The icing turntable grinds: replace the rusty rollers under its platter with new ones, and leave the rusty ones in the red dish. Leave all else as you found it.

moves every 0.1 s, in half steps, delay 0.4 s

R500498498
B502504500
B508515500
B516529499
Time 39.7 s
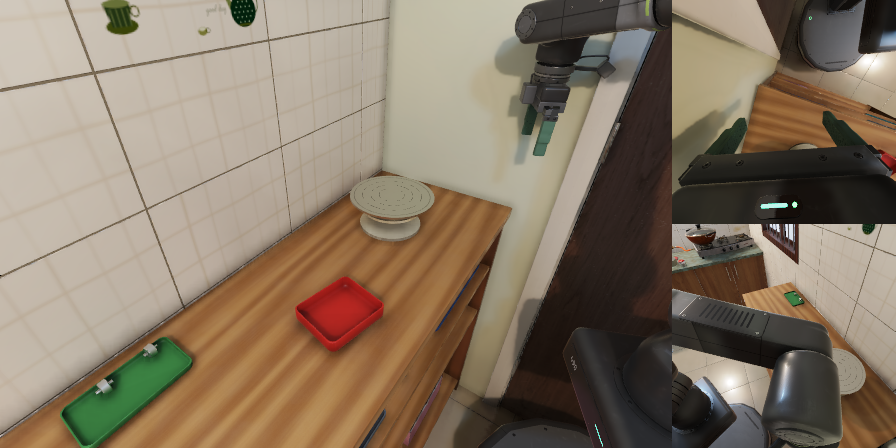C534 R604578433500600500479500402110e619488348

R494498492 B523541499
B526547499
B526547499
B523541499
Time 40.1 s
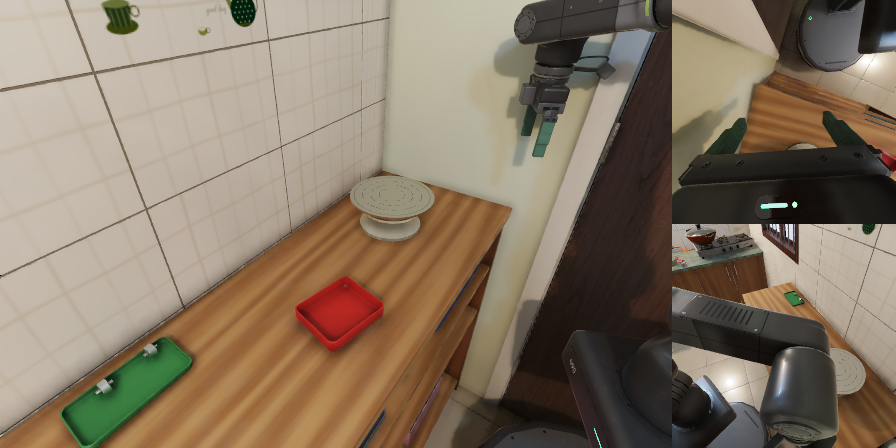C534 R602579431500600499478499402110e618488346

B517530499
B508516500
hold
hold
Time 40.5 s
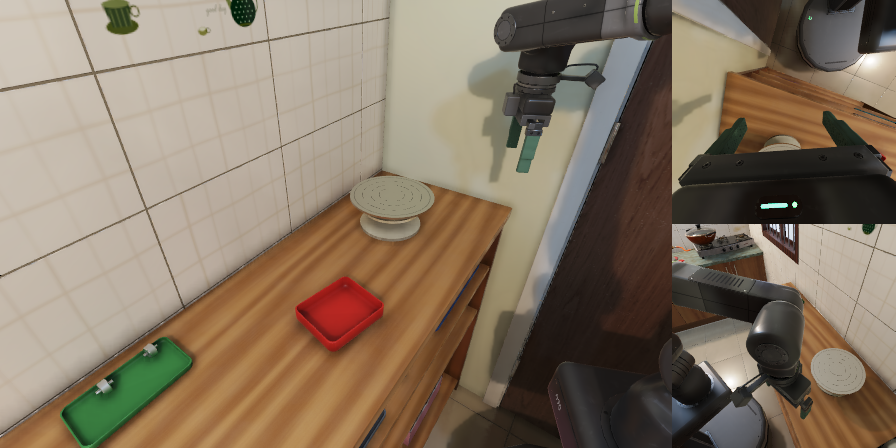C534 R587578413500600500478500402110e604488329

hold
hold
hold
hold
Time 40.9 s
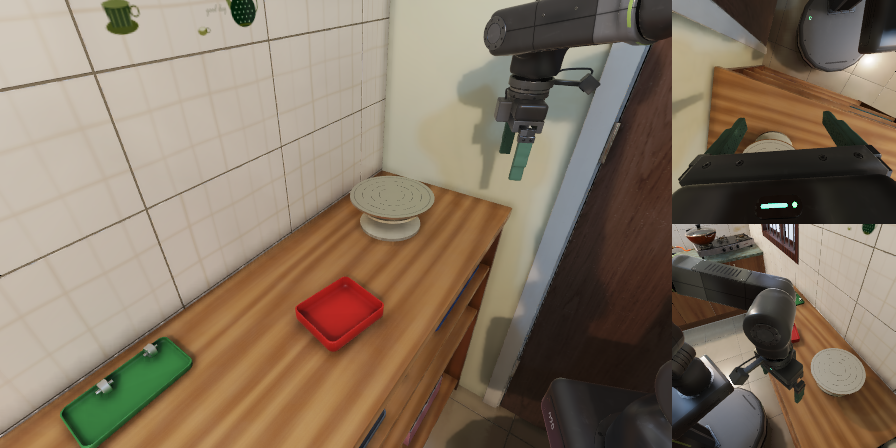C534 R582578408500600500478500402110e597488322

hold
R497504497499504506460
R494508499495510511460
R492514498492516517460
R488518497489520522500
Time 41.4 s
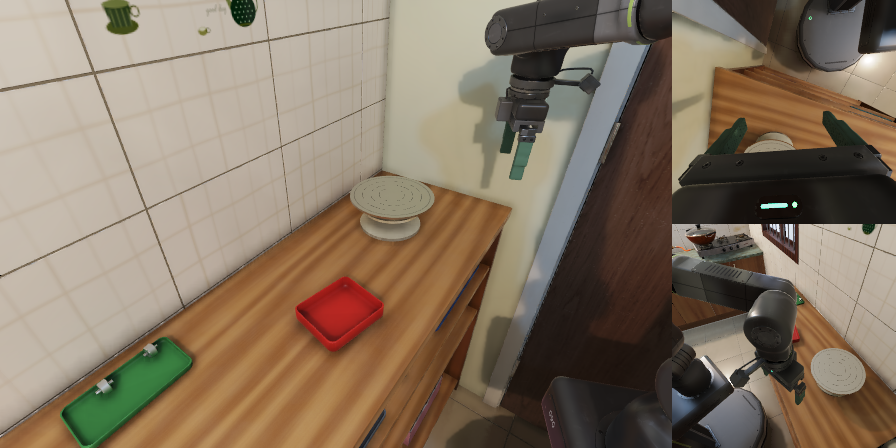C534 R583578408500600500478500402110e597488323

R488520497488522526460
R486520499487524528460
R486520499487524528460
R486520499487524528460
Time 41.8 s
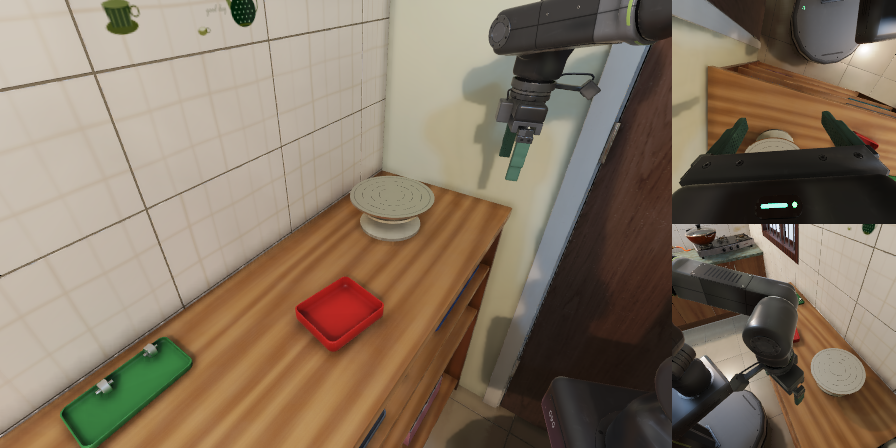C534 R581580409492600497472495404096e598488325

R486518499487524528462
R487520501486524527500
R487520501486522526500
R487518501488522526500
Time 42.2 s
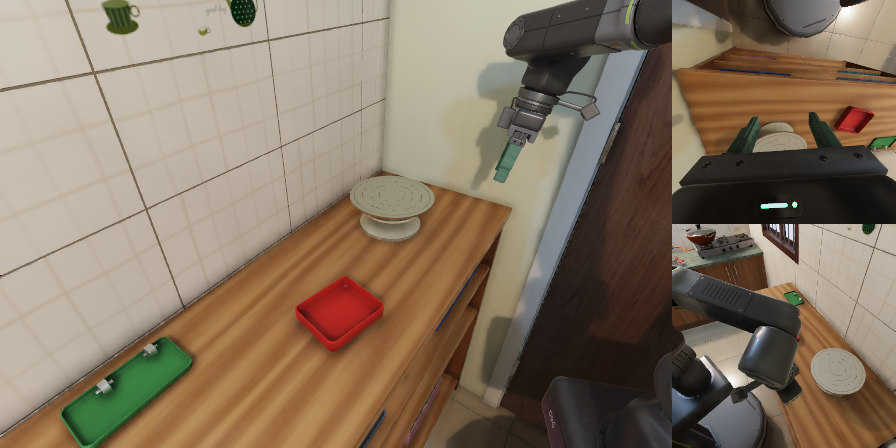C534 R579585409472595491458479412063e599490329

R485518501487524528500
R487518501487524528500
R489518504487524528500
R487516503487524528500
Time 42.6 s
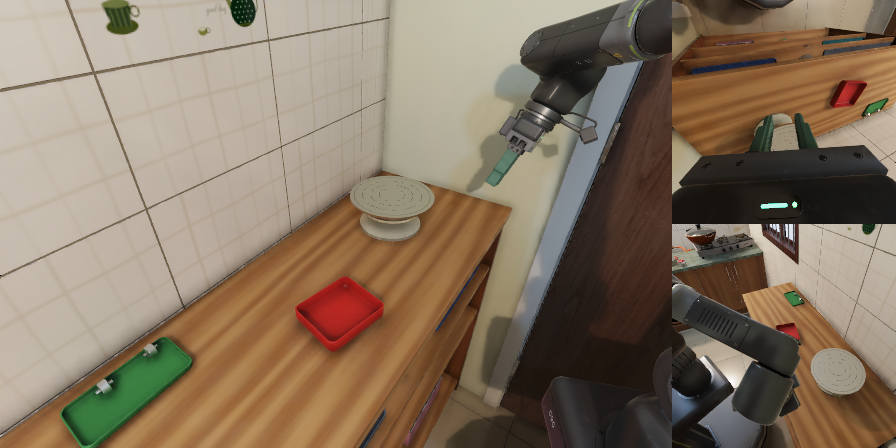C534 R576589409451587488450461423027e601491335

R487516503487524528500
R489516504488524526500
R489518504488524526500
R489518504487524528500
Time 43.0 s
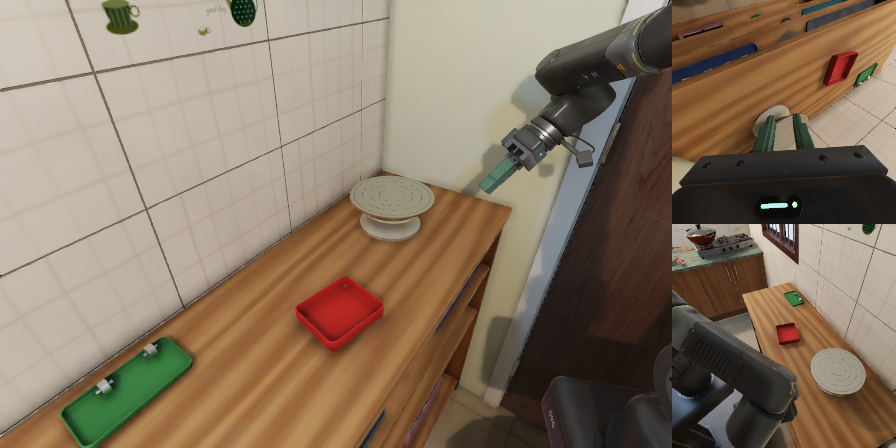C534 R573594410433574491447444436025e604493341

R491516504487524528500
R491516504487524528500
R491516504487524528500
R490516506488524526500
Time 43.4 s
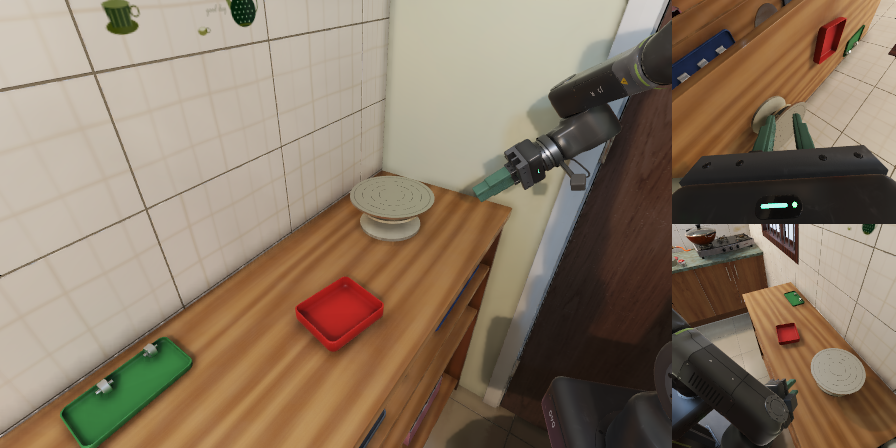C534 R571597411419558498450428452025e608496346

R490516506488524526500
R490516506487522528500
R492516506486522527500
R492516506487524528500
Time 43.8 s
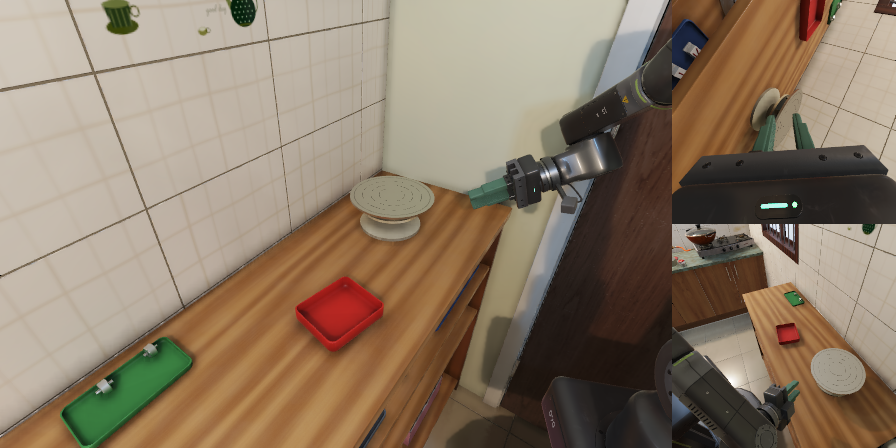C534 R569601413409540509459415468025e612500353

R492516506487524528500
R492516506488524526500
R492514508488524526500
R492514506488520524500
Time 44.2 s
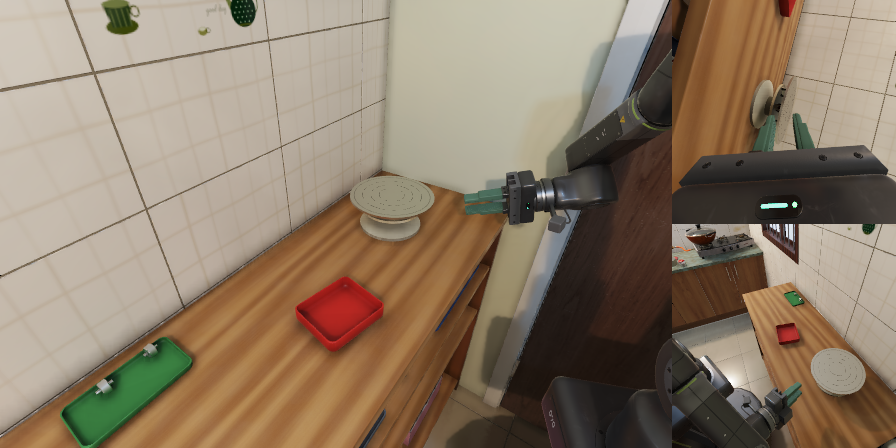C534 R567605414405523522473405483025e615505361

R493512505492516519500
R493506505495510511500
R493502503497506505500
R494500501
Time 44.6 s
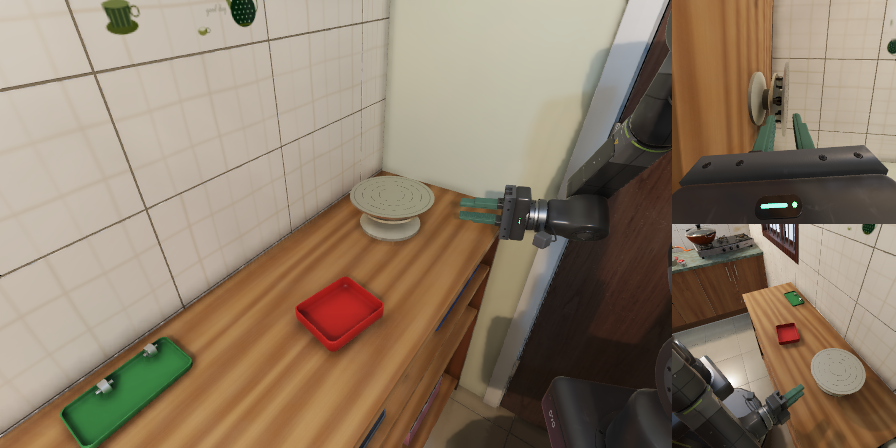C534 R565608416408507538490401495025e618512370

R496498499500500500500
hold
hold
R487500505
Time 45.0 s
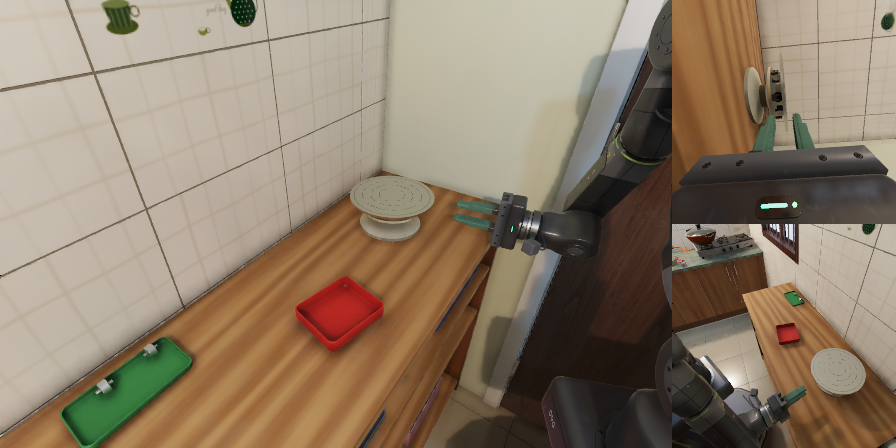C534 R564610418411500546500400500025e618517374

R470498514
R454498522
R445498526
R445498526
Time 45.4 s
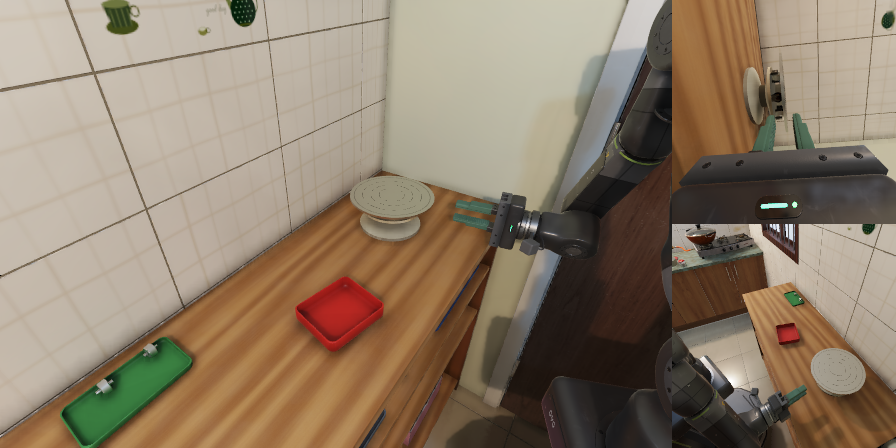C534 R564610418411500546500400500025e618517374

R451498524
R463498518
R473498510
R487498505
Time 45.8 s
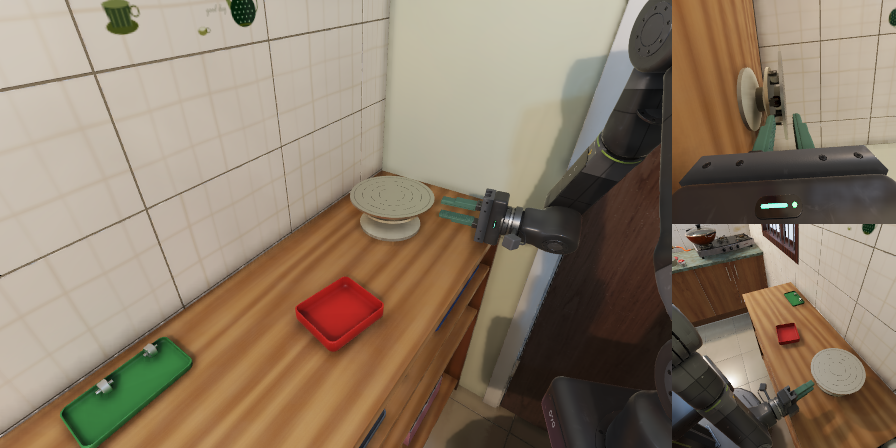C534 R555610423411500546500400500025e612517376

hold
R500500498
R498500498500500500476
hold
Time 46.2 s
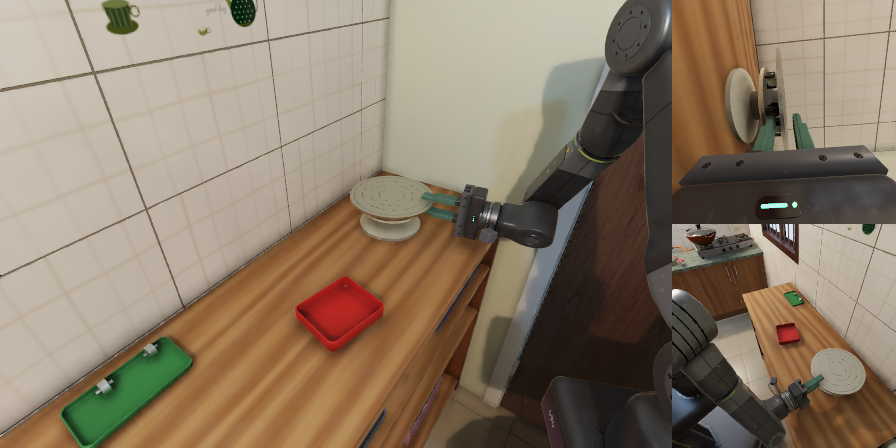C534 R547610427411500546500400500025e606518377

R500498498
hold
hold
hold
hold
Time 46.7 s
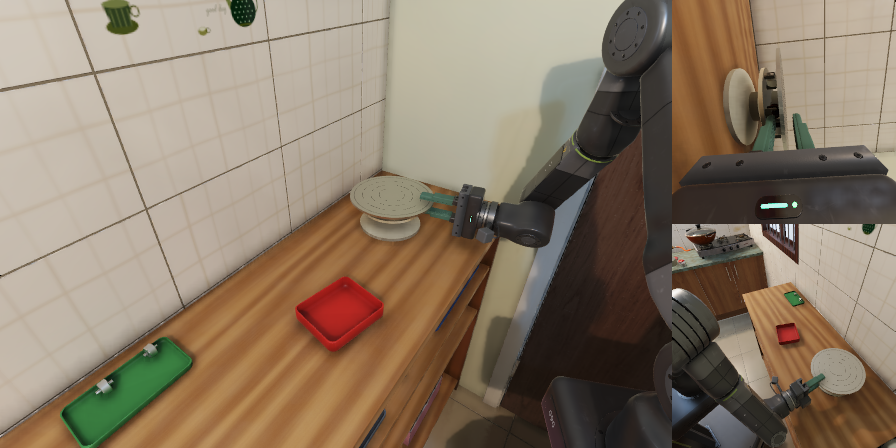C534 R546610427411500546500400500025e605518377

hold
hold
hold
R501496496
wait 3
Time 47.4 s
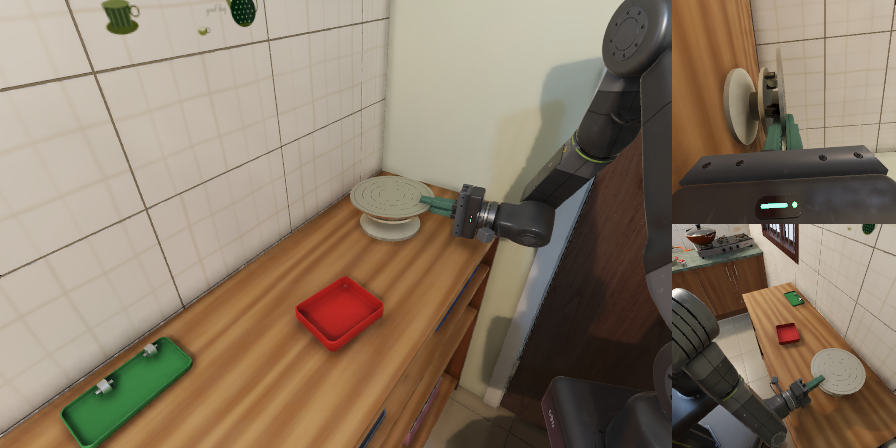C534 R546610427411500546500400500005e605518377

R500484498
R501468496
R505456489503498503500
R512454476503496505500
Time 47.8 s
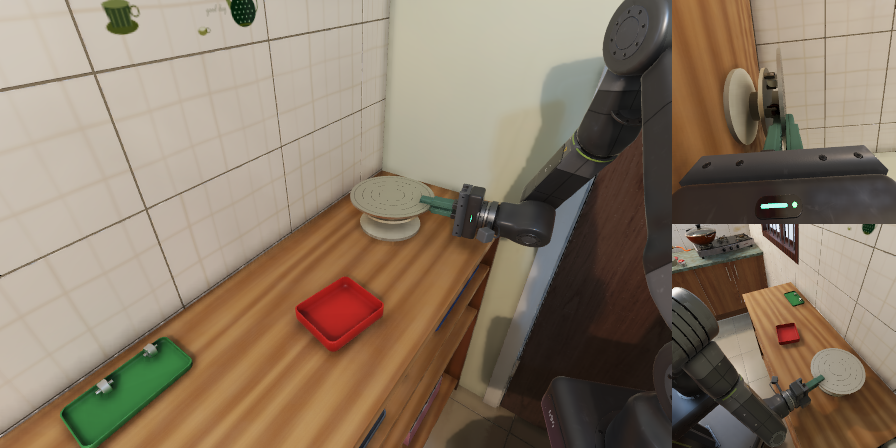C534 R546610427411501546499400500005e605518376

R528466449503494505500
R541482419501492504500
R549498402501492504500
R552508399502492502500
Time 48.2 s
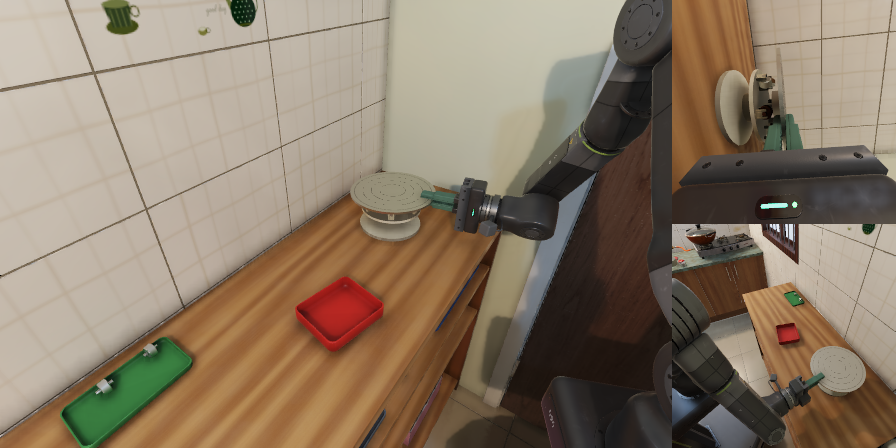C534 R546605426411502545498400501005e605513372

R552522399503492503500
R549534402503490505500
R542556415501490504500
R532572431500490502500
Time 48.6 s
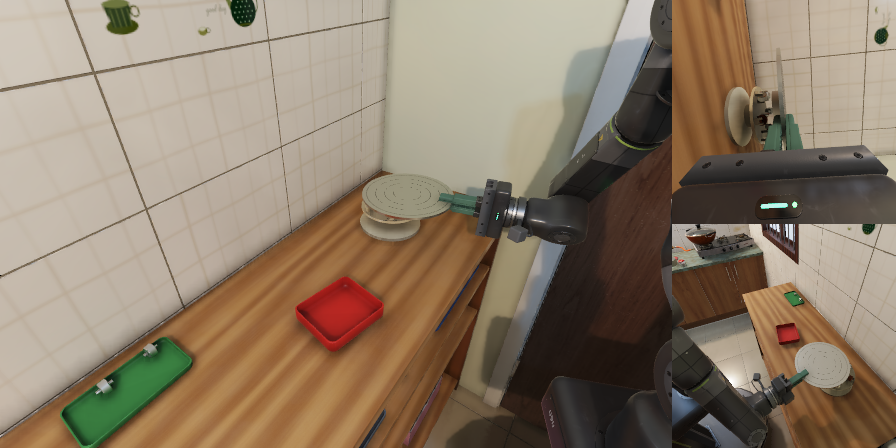C534 R554601411408501540499400501005e611508366

R519574455500492502500
R507564477501494504500
R502546492
R499530496502498502513
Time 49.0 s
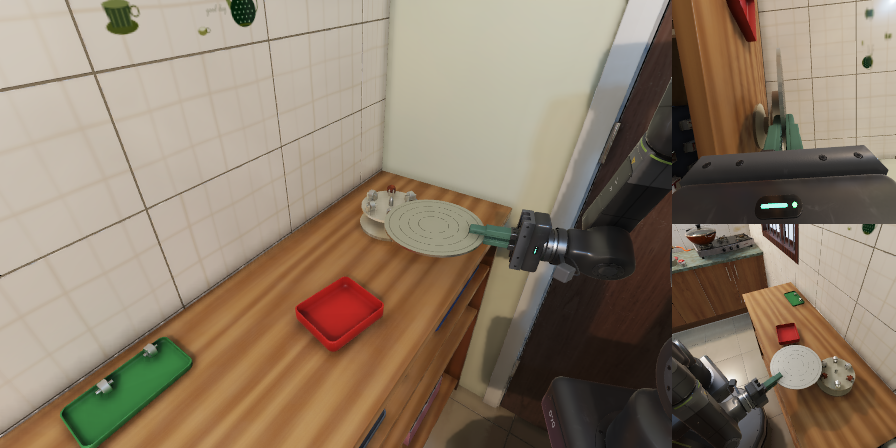C534 R565609391406500534499400500005e622514371

R499512496
R498502498
hold
hold
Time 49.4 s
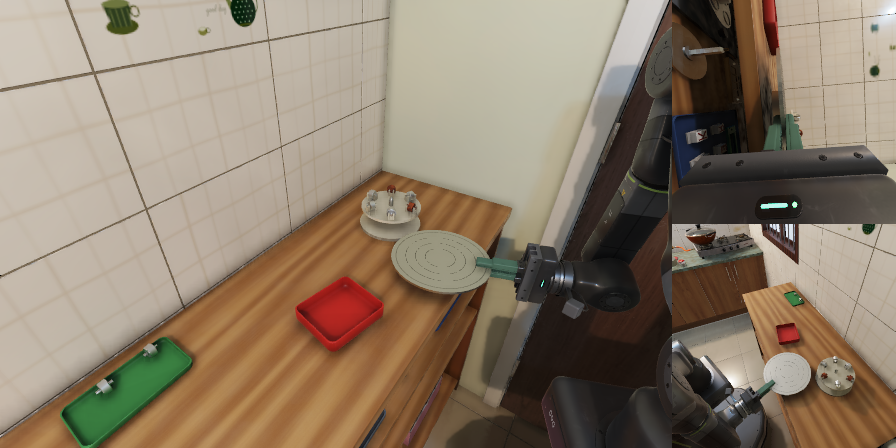C534 R567623386404500530500400500005e628529383

hold
hold
hold
R498502500
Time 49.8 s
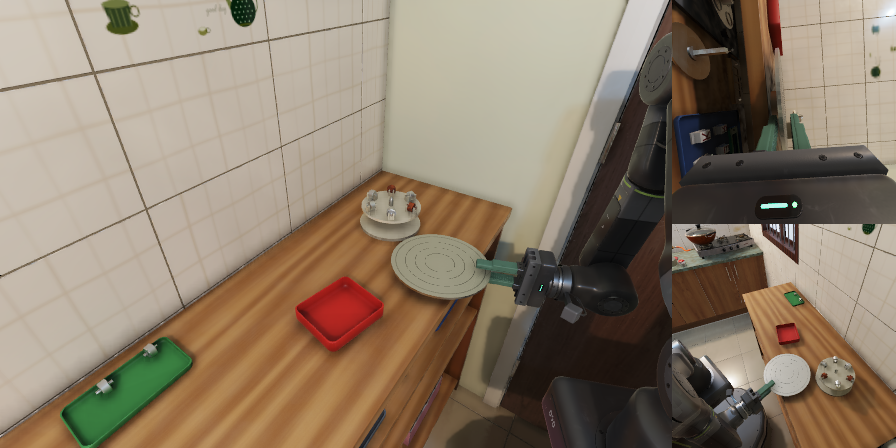C534 R567625385404500529500400500018e629532385

hold
hold
hold
R516498491
R536498488500500498500
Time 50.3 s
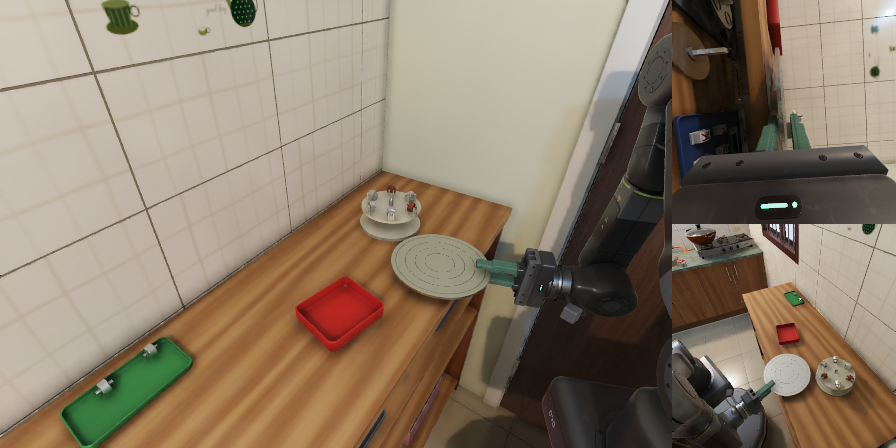C534 R567625385404499529501400500018e629532385

R547492484501498494500
R543484483502494490500
R529472490506490483500
R513466497510486474500
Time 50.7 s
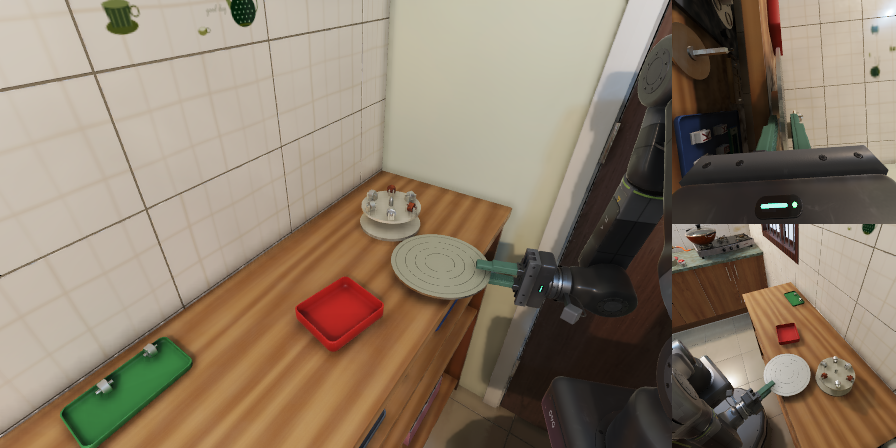C534 R568625385404499529500400500018e630532385

R499464504511482470500
R491466510509480469500
R486470515510480467500
R481474518511482468500
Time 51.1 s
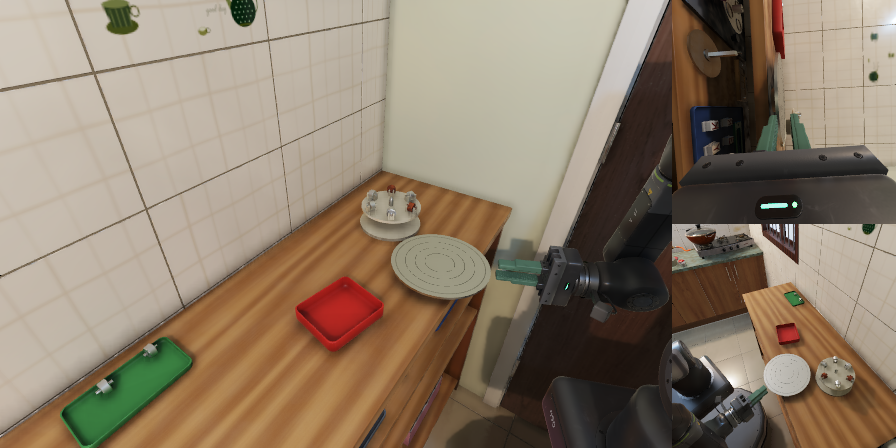C534 R577622382403506525493400498018e636524377

R478476524511482470500
R476478525509482469513
R471482528511482470500
R469484530511482470500
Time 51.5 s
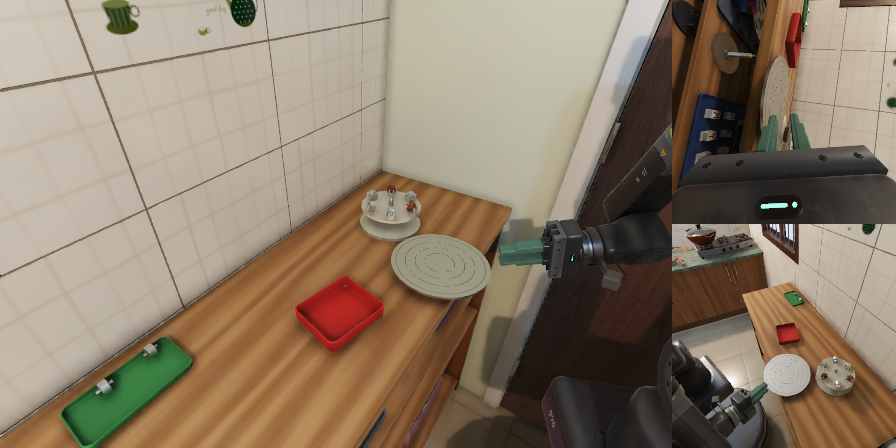C534 R577615384405527513471405488018e624506360

R468484534511482468500
R467484536511482468500
R465486537509482469500
R462488539509482469500
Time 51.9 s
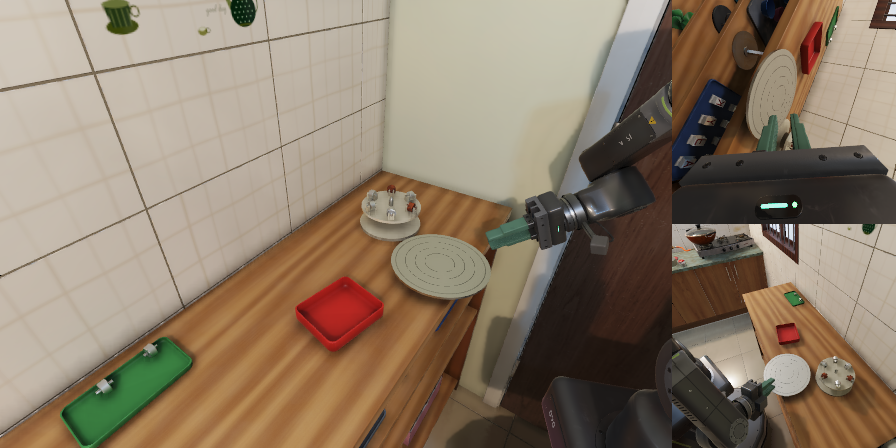C534 R572610390412547503453415476018e612497348

R462488541511480470500
R462490541511482468500
R462490541511482468500
R462490541511482470500
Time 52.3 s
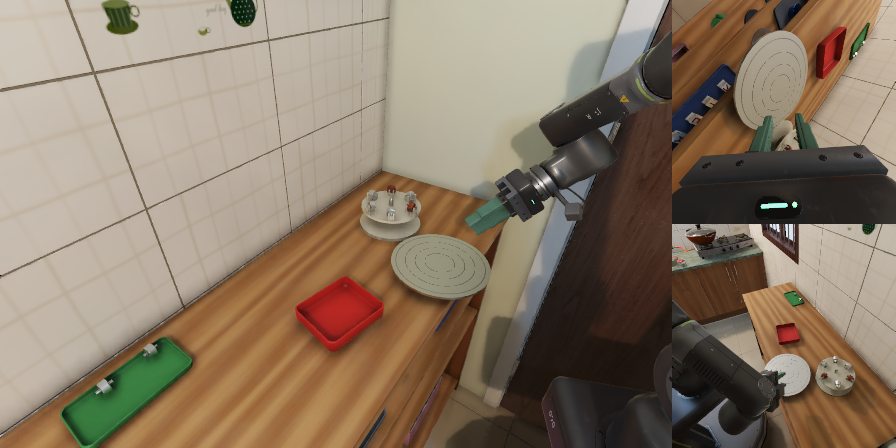C534 R565607398426567496439430463031e603494342

R464490541511482470500
R464492541511482470500
R464492539511482470500
R467494538511482470500
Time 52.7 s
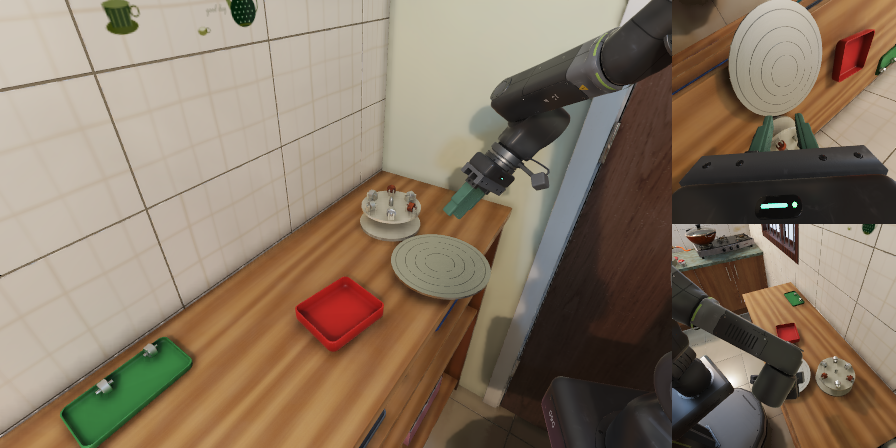C534 R557605407444583492431449449031e595494341

R469496538511482470500
R471498536511482470500
R474502531511482470500
R480508526508484473500
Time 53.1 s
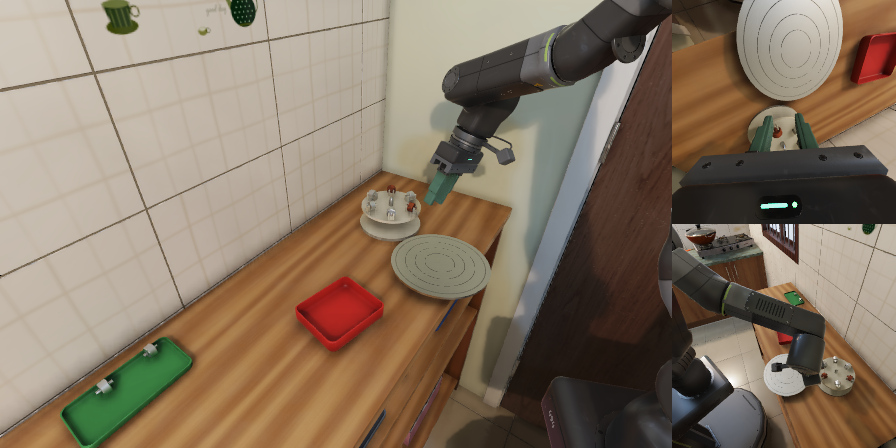C534 R549603416466594493430469436031e586497344

R488512516507488479500
R498514508505490487500
R502510500
R502506498502500498500
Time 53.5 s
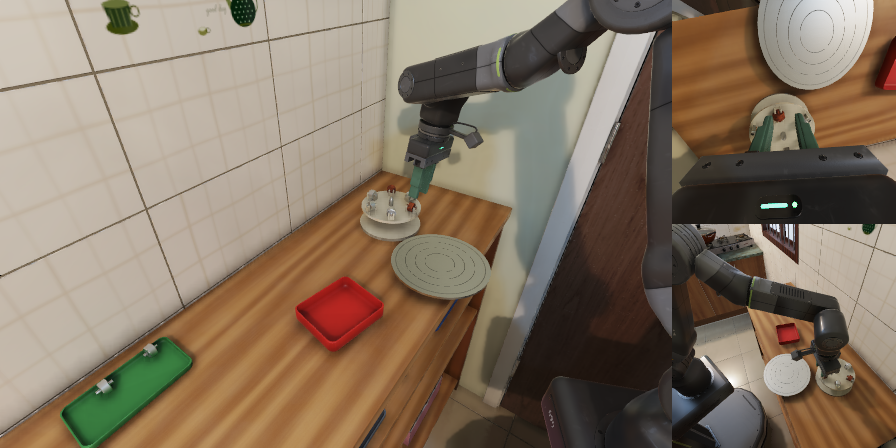C534 R543603424489599497435490425031e577502348

hold
R500500498500500500500
hold
hold
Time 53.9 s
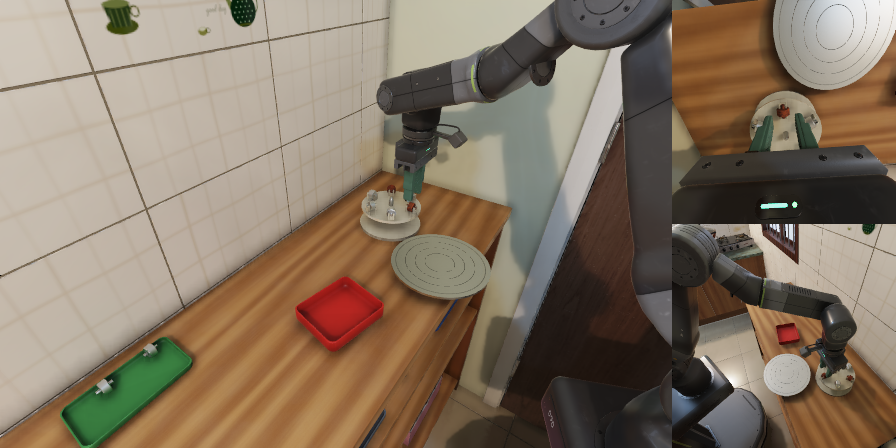C534 R541606427500600500440499420031e572505351

hold
hold
R503496497
hold
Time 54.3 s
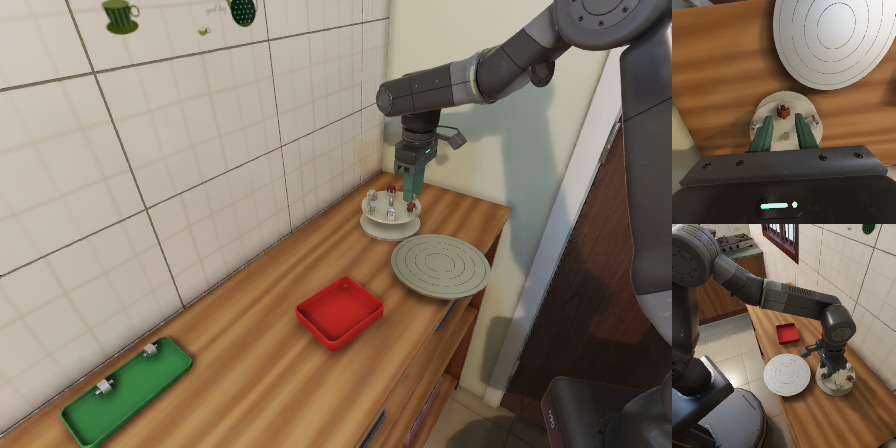C534 R541606427500600500439500420031e572505351

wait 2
R502516498
R502534498
R502540498
R501532496
R501516496
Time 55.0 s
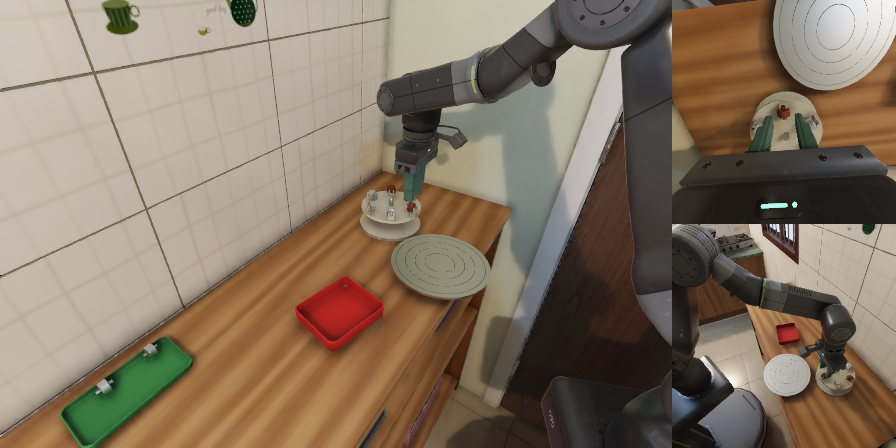C534 R541606427500600500439500420031e572505351

hold
R502498498
R502498498500500500469
hold
